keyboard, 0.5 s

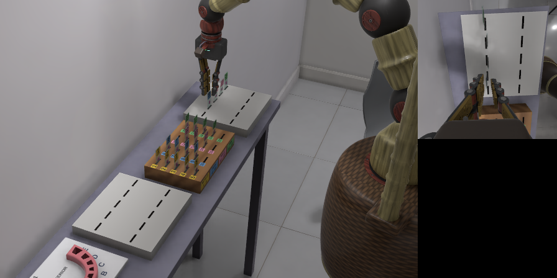R 33 982 1705, 1 100 0, 91 -1 -41, 16. Base. Camera 1083, 2 57 82, 100 -3 0

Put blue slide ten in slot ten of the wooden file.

> f5 s1
